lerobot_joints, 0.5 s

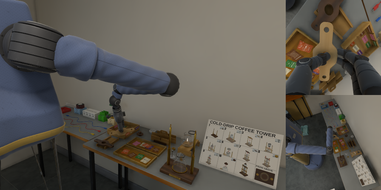R joints 74 12 -100 99 -67 -36 118, 707 153 139, 32 14 -94, 56 77 31, 12, tips 0 -18 176, 15 17 178, -15 17 178. Torso joints 902. Base. Camera -112 -856 735, 70 67 -25, 70 -71 2
{"j1.pos": 73.9, "j2.pos": 12.4, "j3.pos": -100.2, "j4.pos": 98.8, "j5.pos": -67.1, "j6.pos": -35.9, "j7.pos": 118.4, "grip.pos": 8, "thumb_x.pos": 0.0, "thumb_y.pos": -18.0, "thumb_z.pos": 176.1, "index_x.pos": 15.2, "index_y.pos": 16.7, "index_z.pos": 178.2, "middle_x.pos": -15.2, "middle_y.pos": 16.7, "middle_z.pos": 177.7, "t1.pos": 902.1, "forward.pos": 0.0, "left.pos": 0.0, "turn_left.pos": 0.0}

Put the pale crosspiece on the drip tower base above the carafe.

{"j1.pos": 82.2, "j2.pos": 24.0, "j3.pos": -106.8, "j4.pos": 113.9, "j5.pos": -60.1, "j6.pos": -41.6, "j7.pos": 88.1, "grip.pos": 0, "thumb_x.pos": 0.0, "thumb_y.pos": 2.6, "thumb_z.pos": 166.7, "index_x.pos": 15.2, "index_y.pos": 0.6, "index_z.pos": 172.0, "middle_x.pos": -15.2, "middle_y.pos": 2.0, "middle_z.pos": 171.9, "t1.pos": 902.4, "forward.pos": 0.0, "left.pos": 0.0, "turn_left.pos": 0.0}
